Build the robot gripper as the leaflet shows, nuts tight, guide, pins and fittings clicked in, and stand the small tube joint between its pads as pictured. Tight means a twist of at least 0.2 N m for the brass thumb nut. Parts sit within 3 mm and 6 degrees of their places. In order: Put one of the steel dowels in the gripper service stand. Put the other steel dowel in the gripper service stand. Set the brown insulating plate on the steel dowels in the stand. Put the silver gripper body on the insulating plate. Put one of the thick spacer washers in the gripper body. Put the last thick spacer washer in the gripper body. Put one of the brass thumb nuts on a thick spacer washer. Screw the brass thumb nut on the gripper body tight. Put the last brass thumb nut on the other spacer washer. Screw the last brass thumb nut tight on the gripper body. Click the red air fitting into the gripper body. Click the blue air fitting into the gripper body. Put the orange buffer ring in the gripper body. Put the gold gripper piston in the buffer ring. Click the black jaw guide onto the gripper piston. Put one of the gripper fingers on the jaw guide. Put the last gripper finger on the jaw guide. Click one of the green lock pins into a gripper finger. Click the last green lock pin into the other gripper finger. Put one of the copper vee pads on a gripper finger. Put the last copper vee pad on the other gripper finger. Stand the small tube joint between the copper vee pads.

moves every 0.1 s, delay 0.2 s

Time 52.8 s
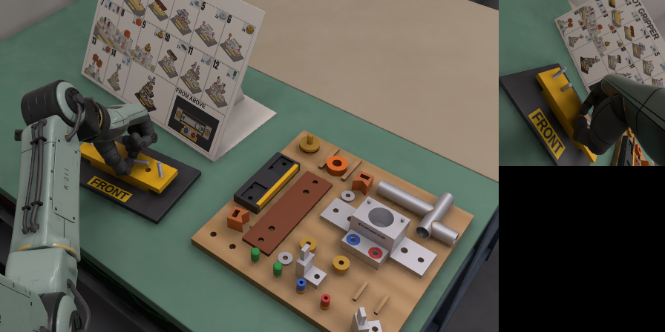C548 R439697434525597494525500597000t522543628i525567630m508553582r486549572e432651322

Rt500499500i500502500
Rt500498500
Rt500496500i499504501
Rt500494500i498510501m500500502r500500502
Rt500496500i498511501m500499504r500499505
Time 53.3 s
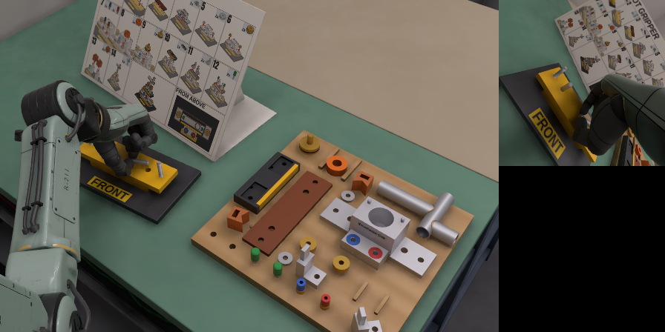C548 R439697434525597494525500597000t522541629i525568630m508553582r486549572e432651322

Ri498509500m500498505r500499505
Rm500500505r500499504
Ri499503501
Rr500500502
Ri499500501m500500501
